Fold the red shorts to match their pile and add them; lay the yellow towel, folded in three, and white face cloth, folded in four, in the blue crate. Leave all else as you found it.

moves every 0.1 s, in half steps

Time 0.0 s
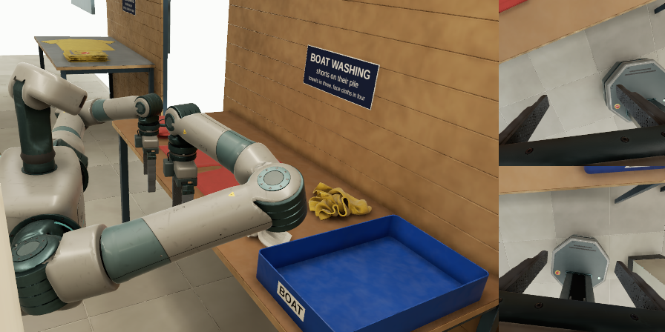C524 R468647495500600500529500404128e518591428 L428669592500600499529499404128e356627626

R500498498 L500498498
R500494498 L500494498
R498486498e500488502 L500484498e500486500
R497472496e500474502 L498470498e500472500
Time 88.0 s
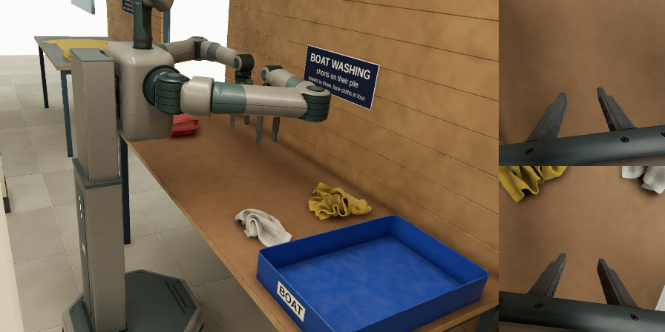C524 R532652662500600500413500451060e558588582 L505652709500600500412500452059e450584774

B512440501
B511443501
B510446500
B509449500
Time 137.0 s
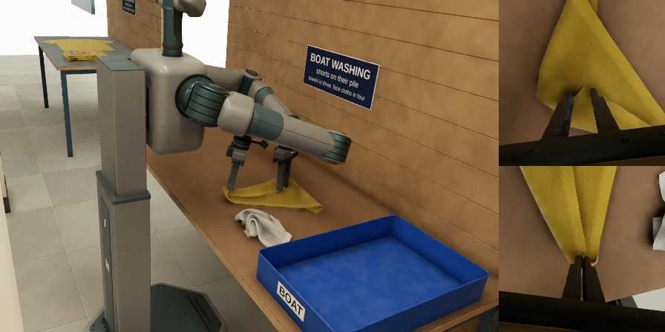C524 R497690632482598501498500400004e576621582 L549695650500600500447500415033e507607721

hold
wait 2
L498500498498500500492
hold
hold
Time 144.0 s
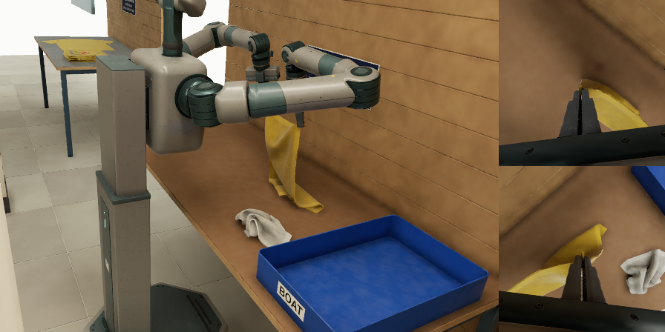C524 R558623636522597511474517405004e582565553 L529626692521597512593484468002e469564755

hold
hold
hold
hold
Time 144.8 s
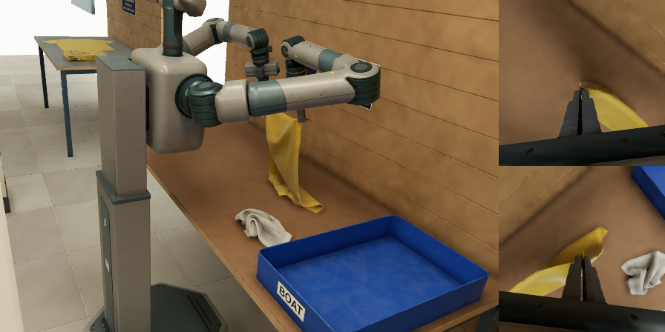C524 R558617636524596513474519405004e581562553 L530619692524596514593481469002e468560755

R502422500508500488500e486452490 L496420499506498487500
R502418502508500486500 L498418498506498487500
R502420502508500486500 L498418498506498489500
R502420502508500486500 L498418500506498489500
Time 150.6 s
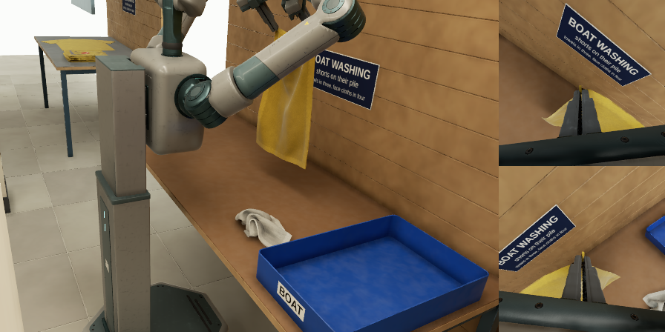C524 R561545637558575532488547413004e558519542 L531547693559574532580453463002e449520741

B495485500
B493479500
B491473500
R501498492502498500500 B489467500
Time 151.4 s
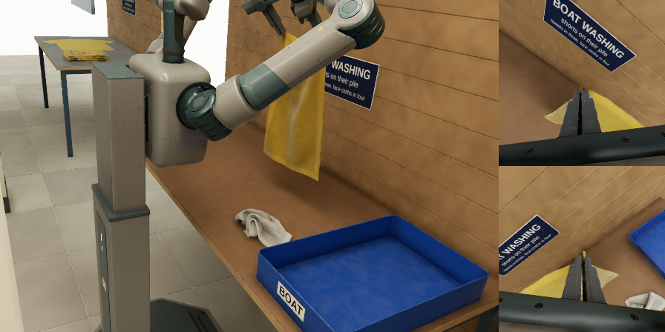C524 R567545608558575533488547413004e564519513 L536547664559574532580453463002e455520712

B481443499
B480440499
B479437500
B478435500
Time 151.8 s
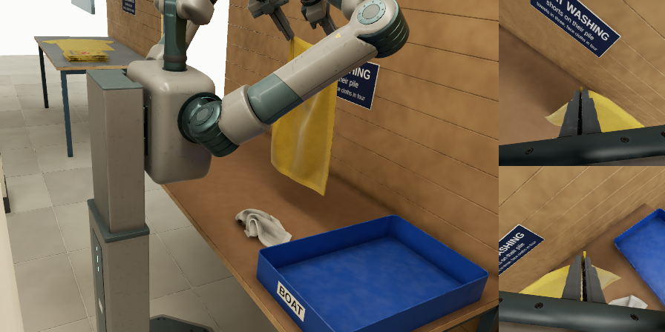C524 R572545581558575533488547413004e569519486 L541547637559574532580453463002e460520685

B477433499
B477432499
B477432500
B477432500
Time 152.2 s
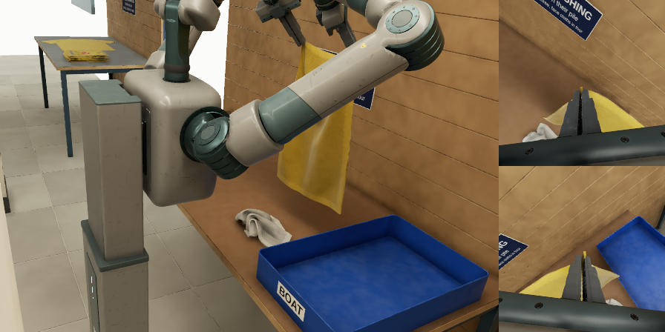C524 R578545549558575533488547413004e574519455 L547547605559574532580453463002e466520654

B477433499
B478434499
B479437499
B480440500
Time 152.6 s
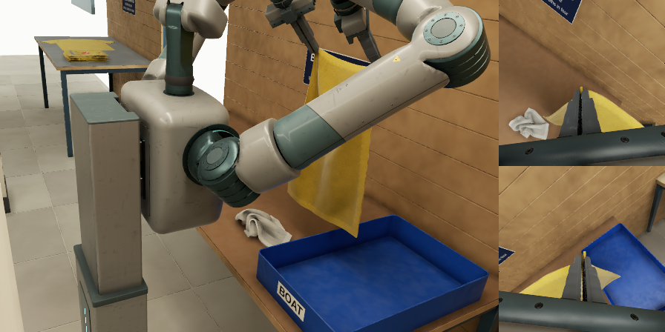C524 R583545519558575533488547413004e580519425 L553547575559574532580453463002e471520624

B481443500
B482446500
B483451499
B485456499
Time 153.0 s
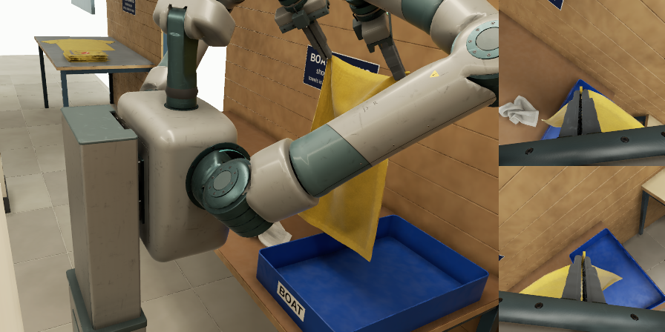C524 R588545494558575533488547413004e584520400 L557547550559574532580453463002e476520599

B487461500
B489467500
B491473500
B493479500
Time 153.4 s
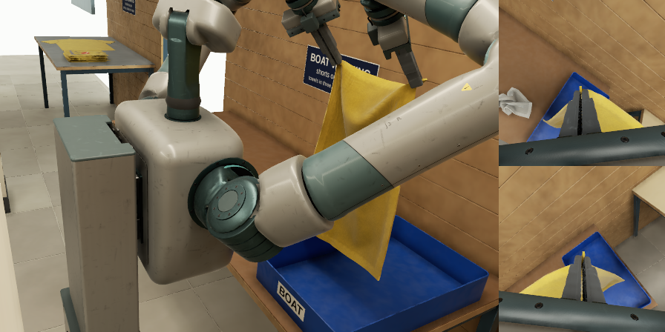C524 R591545478558575533488548413004e587520384 L560547534559574532580453462002e479520584

B495485500
B497491500
hold
hold
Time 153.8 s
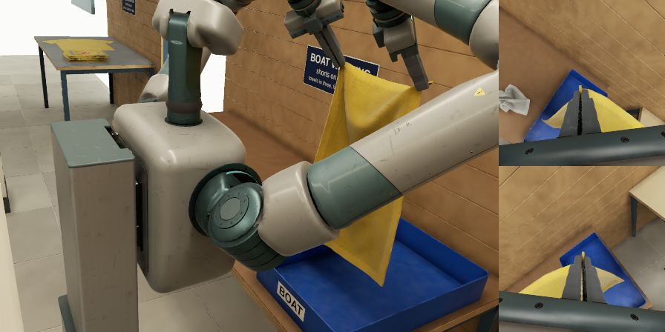C524 R591545473558575533488548413004e588519380 L561547530559574532580453463002e480520579

hold
hold
hold
hold
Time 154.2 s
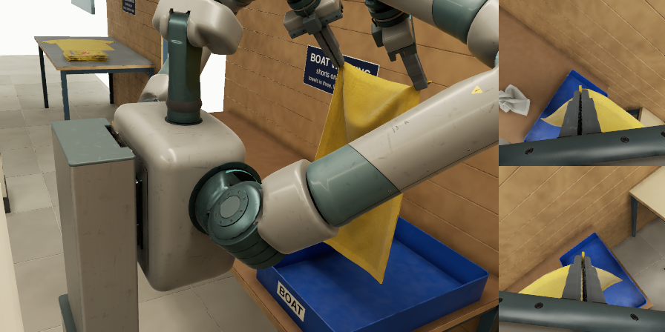C524 R591545474558575532488547413004e587519380 L561547531559574532580453463002e479520579

hold
hold
hold
hold
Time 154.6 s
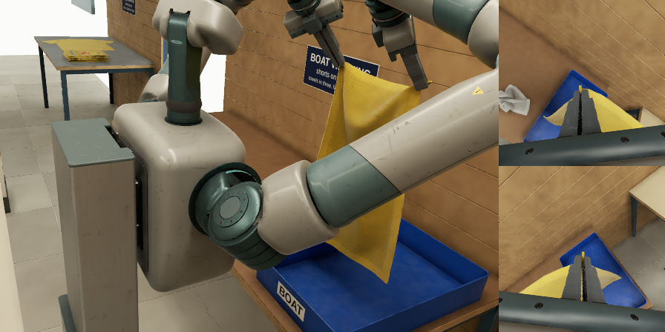C524 R591545474558575532488547413004e587519380 L561547530559574532580453463002e480520579

hold
hold
hold
hold
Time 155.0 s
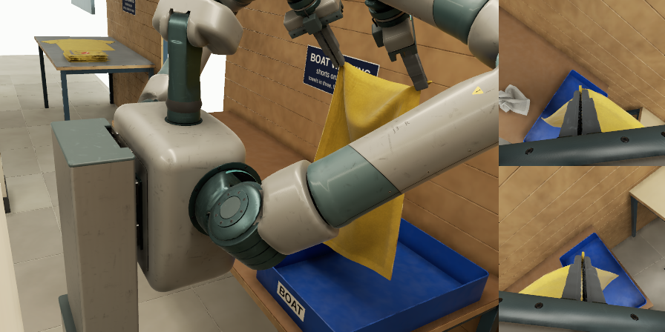C524 R591545474558575532488547413004e587519380 L561547530559574532580453463002e480520579

hold
hold
hold
hold
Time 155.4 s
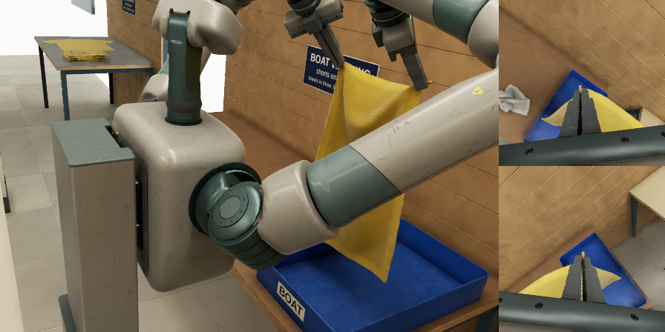C524 R591545474558575532488547413004e587519380 L561547530559574532580453463002e480520579

hold
hold
hold
hold
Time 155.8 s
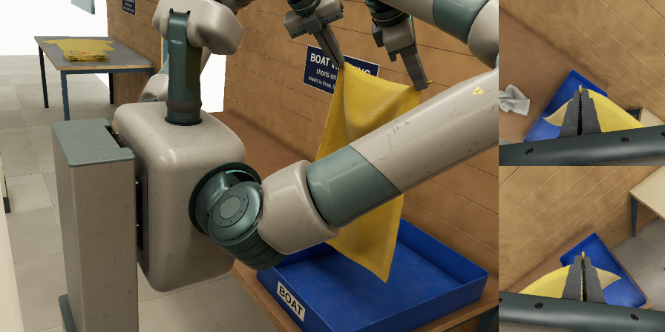C524 R591545474558575532488547413004e587519380 L561547530559574532580453463002e480520579

hold
hold
hold
hold
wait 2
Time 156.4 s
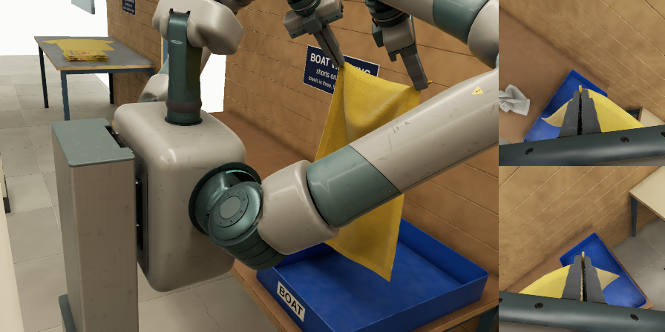C524 R591545474558575532488547413004e587519380 L561547530559574532580453463002e479520579

hold
hold
hold
hold
R493504493500500500500 L491504494500500500500
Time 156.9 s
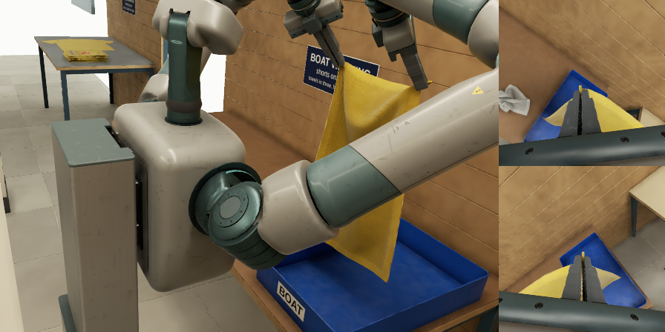C524 R591545474558575532488547413004e587519380 L561547530559574532580453463002e479520579

R486510488498500502500 L486510488498500502500
R478518482497500505500 L478518480497500505500
R473522476497500507500 L473522476495500507500
R473526474497500509500 L473526474496500509500
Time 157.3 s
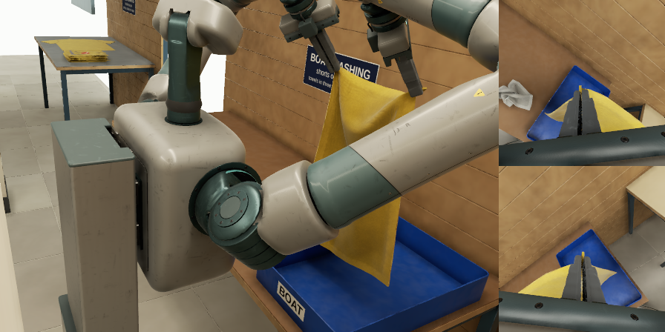C524 R588548471556577531486545412004e588520378 L557550527557577530581454464002e480520579

R473528474496500509500 L473528474496498509500
R476530478496500509500 L473530476496498509500
R476532480496500509500 L474532480496500509500
R477532484496500509500 L476532482494500509500
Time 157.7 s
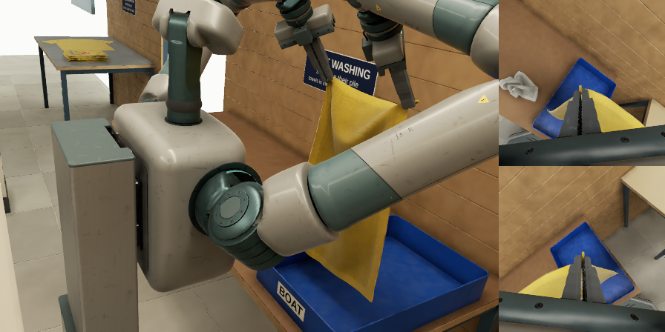C524 R584554467552581529484542411004e588521376 L553556523552580529584458465002e481519578

R477532486495500507500 L477534484494500509500
R477534488495500507500 L477534486495500507500
R479534487495500507500 L479534487497500507500
R479534487495500507500e506508497 L480534489497500507500
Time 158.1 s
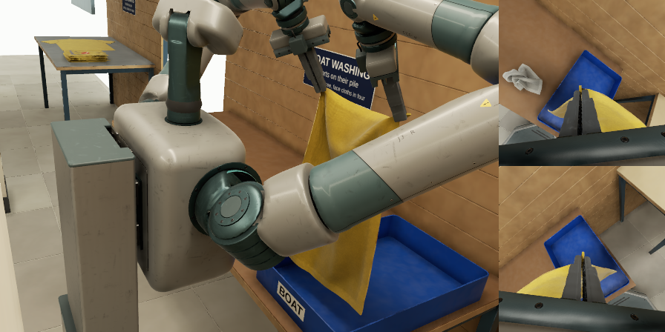C524 R580561465548583527482539410004e590523376 L549563521548583527586461466002e482521579

R480536489495500507500e506508497 L482536489495500507500
R482538489497500507500 L482538491495500507500
R484538491497500509500 L482538491495500507500
R484540491496500509500 L484540493495500507500
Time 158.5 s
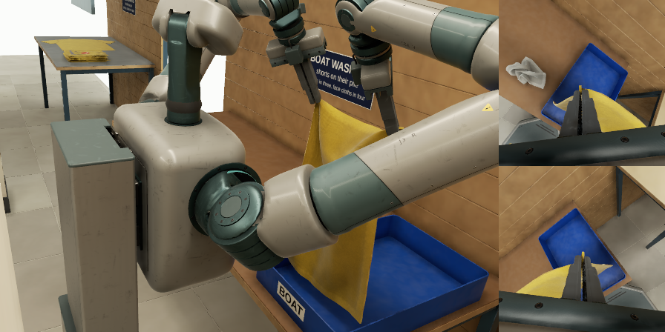C524 R577568463544586525481537409004e590525375 L546570519545586524587464467002e483523580

R484540493495500507500 L484540493495500507500
R487538494495500507500 L486538492497498507500
R489534494 L489534494497500507500
R491528496497500505500 L491528496
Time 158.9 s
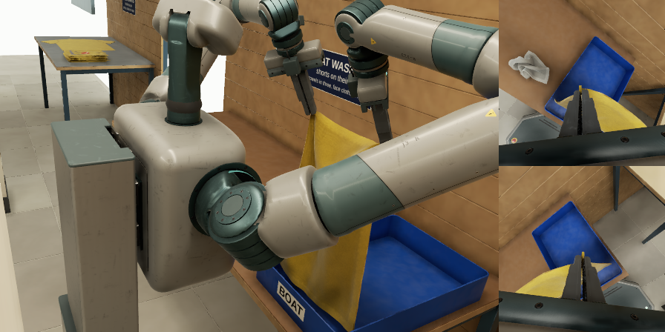C524 R576575462541588523480534408004e593527376 L545577518541588523589467468002e485525581

R493522495 L493520497497500505500
R494512499498502502500 L495512497
R496504499 L496504499
R496498499498500502500
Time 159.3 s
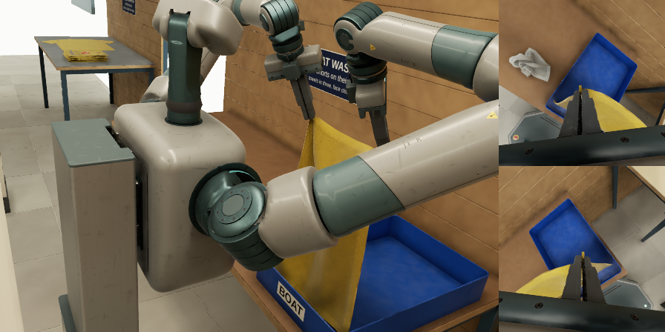C524 R575577462540589522479533408004e593528377 L544579518540589522589468468002e486526582

hold
R498498498
hold
hold
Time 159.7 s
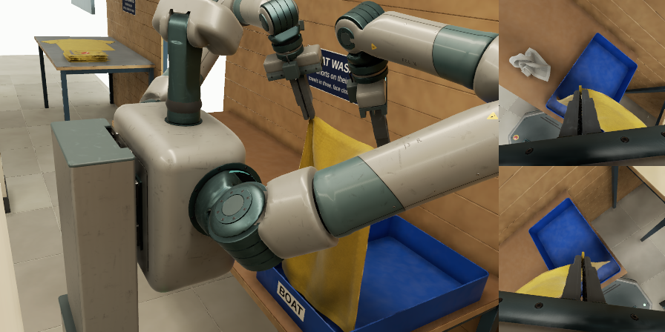C524 R575577462540589522479532408004e594529377 L544579518540589522589468468002e486527582

hold
hold
R504502501 L505502503
R511506506 L511508506
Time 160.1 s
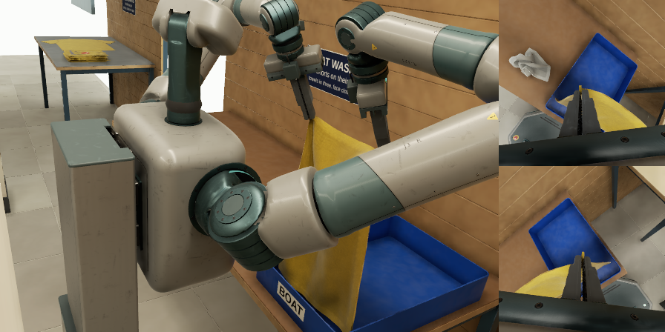C524 R576577462540589522479532408004e594529377 L545579519540589522589468468002e486527582

R523514512498502502500e511512506 L523514512500500502500
R529518517 L529518517
R532520519496500503500 L532520519499500504500
R532520519 L532520519
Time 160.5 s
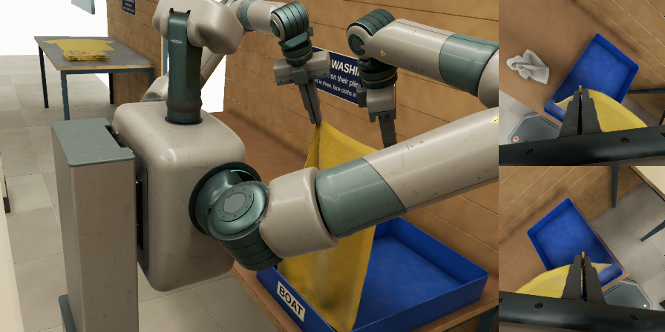C524 R581581465538590521478530407004e596531378 L550583522538590521590470468002e488530583

R532518519498500502500 L532518519
R534516518 L534516518500498502500
R534514518498500502500 L534514518
R536512518 L536512520498500502500
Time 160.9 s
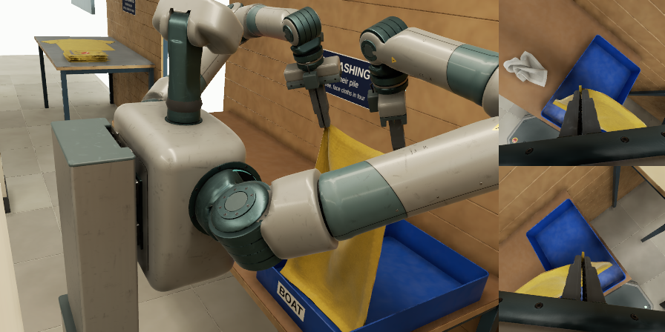C524 R588584469537591520478529407004e599535380 L557586525536591521591471469002e491534584

R536512520 L536512520e507518507
R536512520 L536510522
R534514520498502502500 L534512520
R534516518e510516510 L532516519500500500500
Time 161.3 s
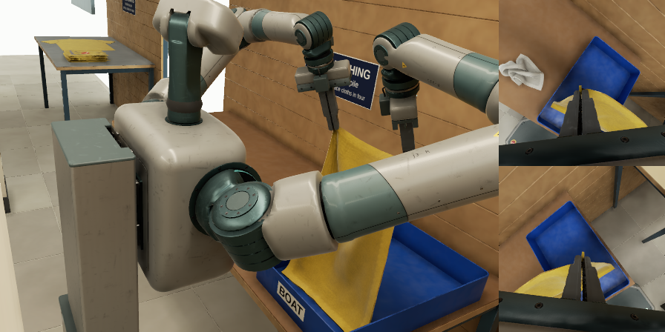C524 R595587473536591519477528407004e601539382 L564589529536591520591471469002e493537585

R531520517 L529522517
R529524517500500500500 L528526517498500502500
R527528515498500502500 L527528515
R527530515 L527528515
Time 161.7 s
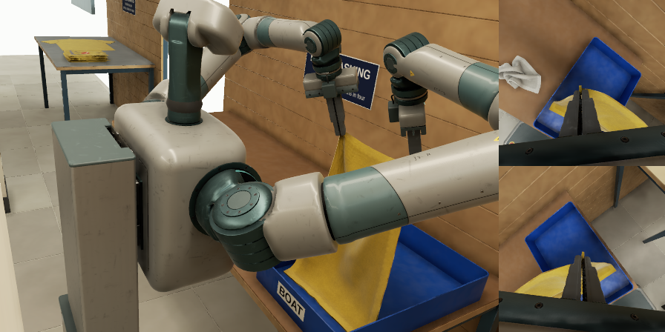C524 R601592476535592519477528407004e603542384 L570594532535592519591472469002e495541586

R527530515 L527530515500500502500
R527530513 L527530515
R527528513498500502500 L527528515498500502500
R527530513 L527528515
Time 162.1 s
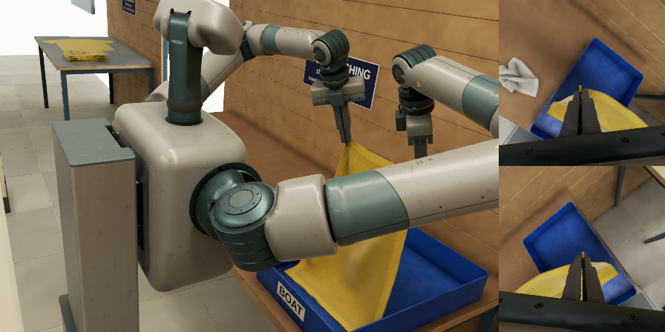C524 R606597479533593518477527406004e605547385 L575599535534592519591473469002e498545587

R527530515 L527528515498498502500
R528530517 L527530515
R525530516498500502500 L525530516500500502500
R525528516 L525530516
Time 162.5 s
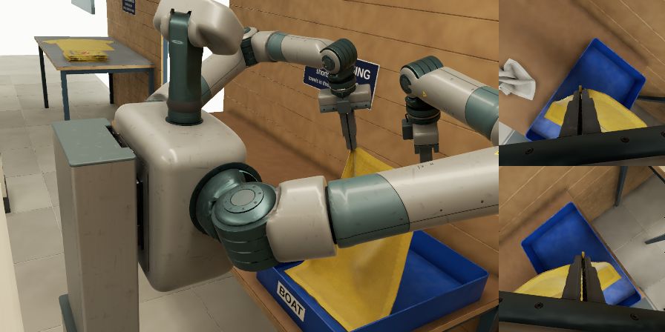C524 R611603482532593518476526406004e607551387 L580605538532593519592474470002e500550588

R525528514 L525530516498500502500
R527528515 L527528515
R527528515498500502500 L527528515
R527530515e507518515 L527528515500500500500
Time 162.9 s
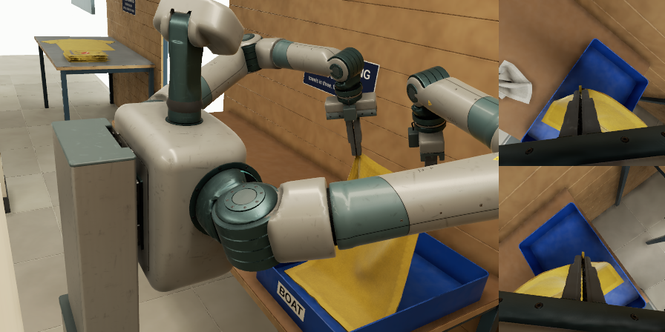C524 R617609485531594517476525406004e608555390 L586611541531593518592475470002e503554588

R527528513 L525528514500500502500
R523524512 L523526512
R516518509 L518518511
R511514506498500502500 L512512508500500500500
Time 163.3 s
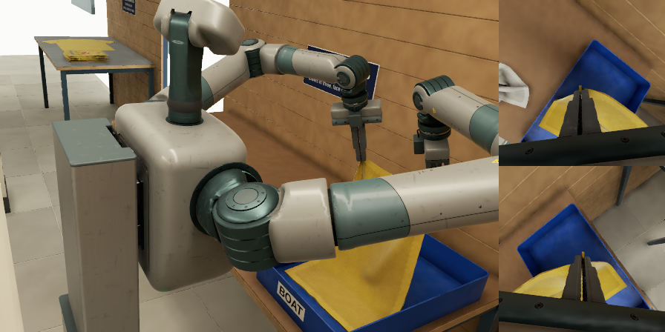C524 R621613487531594517476525406004e609557391 L590615544530594518592476470002e505557587

L505506503
Le502502500
hold
R498498498
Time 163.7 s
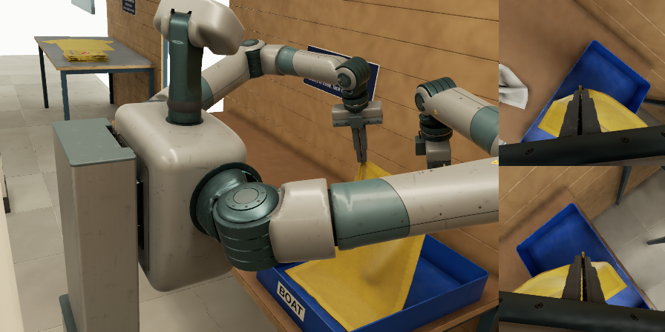C524 R622614488530594516476524406004e609558392 L591616544530594517592476470002e505557587

hold
hold
hold
hold
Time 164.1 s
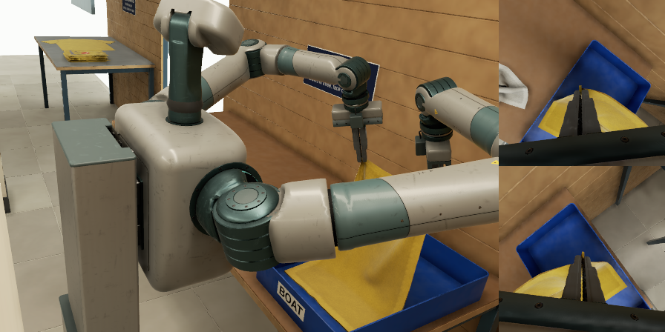C524 R622614488530594516476524406004e609558392 L591616544530594518592476470002e506557587

hold
hold
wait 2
R491504496 L491504496498500502500
R484510491498502502500 L484512493497500505500
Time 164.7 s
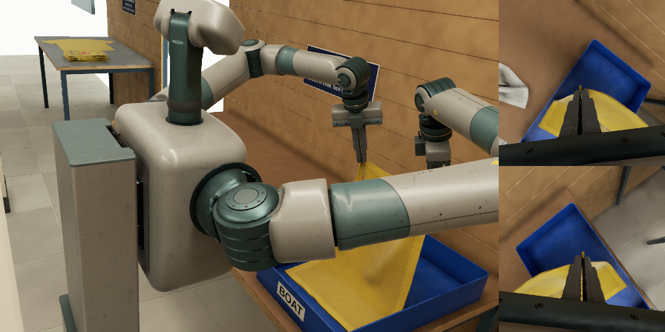C524 R621615487530594516476524406004e609558392 L590616544530594517592476470002e506557587

R475520486497502507500 L475520486495500507500
R469524483496502509500 L469524483496500509500
R466528482494500509500 L466526482496500509500
R464528480494500509500 L466528480496500509500
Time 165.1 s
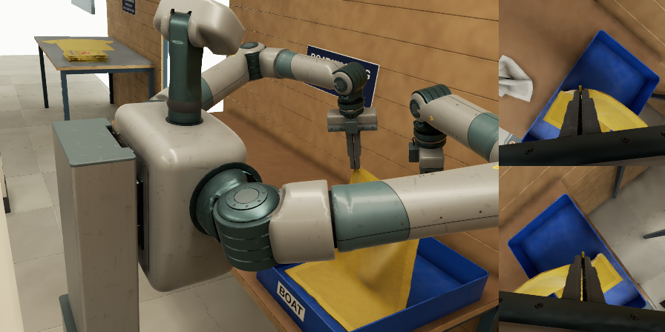C524 R616619485525596514475520405004e610560391 L585621541525596514593480471002e505560588

R466528480494500509500 L464528480494500509500
R464528480496500509500 L464530480494500509500e499512504
R464530482496500509500 L464528480494500509500
R464530482494500511500 L464528480494500511500
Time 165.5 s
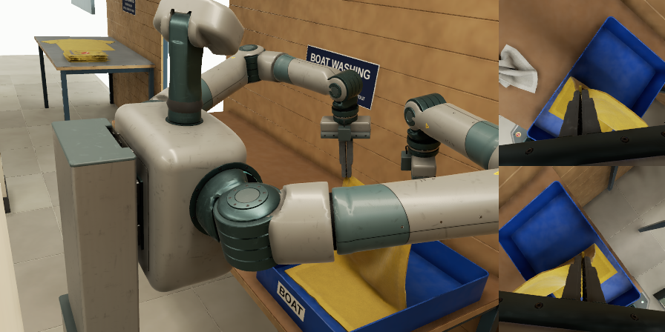C524 R610625481520597511474516405004e610562390 L579627537520597511594484471002e505562589

R464528482494500511500 L466528480494500511500
R466528482494500509500 L466530482496500511500
R466528480496500509500e502510498 L466530480496500509500
R464530480496500509500 L464530480496498509500
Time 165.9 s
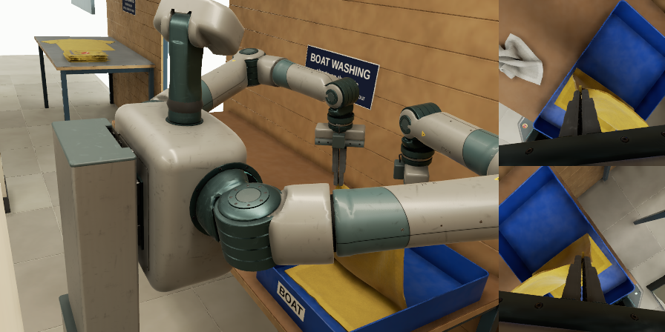C524 R604631478514599508473512404004e611565390 L573632534514599508595489472002e505564590

R464528480496502509500 L464528480494500509500
R464528480494502509500 L464528482494500509500
R469526483494500509500 L468526481496500509500
R471524485496500509500 L471524483496500509500
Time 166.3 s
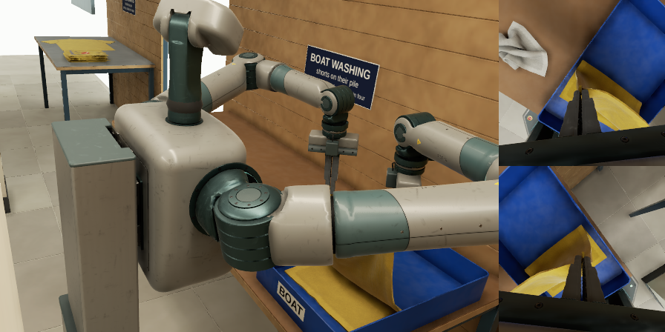C524 R598636475509599505472507404004e611567389 L567638531508600504596493472002e504568591

R475518486495500507500 L477518486497500507500
R480514489 L482514489497500505500
hold
R493502497 L491502497
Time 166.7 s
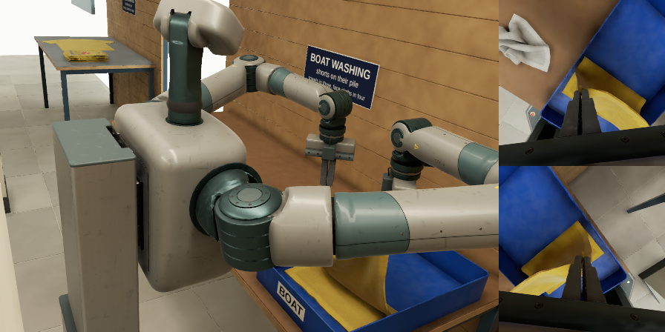C524 R596638474507600503472505404004e611569389 L565640529506600503596495472002e505570591

hold
hold
hold
hold
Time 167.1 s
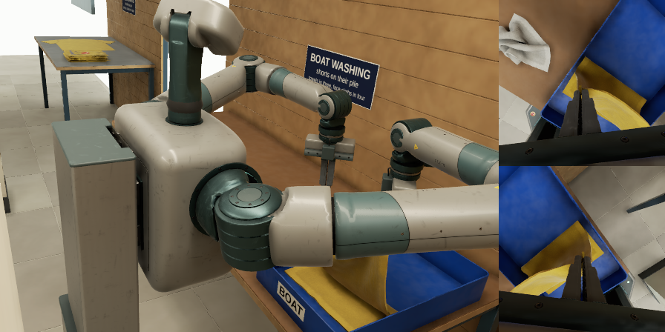C524 R596638474507600503472505404004e611569389 L565640529506600503596495472002e504570591

hold
hold
hold
hold
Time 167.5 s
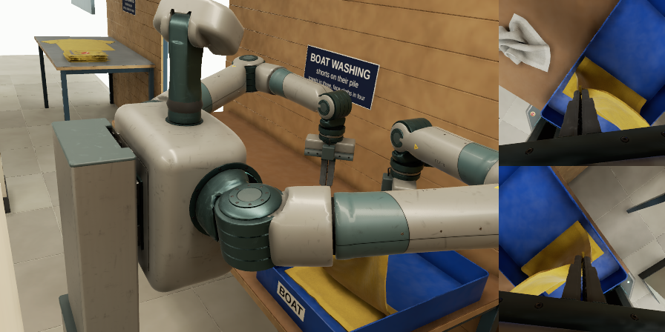C524 R596638474507600503472505404004e611569389 L565640529506600503596495472002e504570591

hold
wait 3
R493502495 L493504495
R486508490 L484508491
R477514486500500502500 L475514486
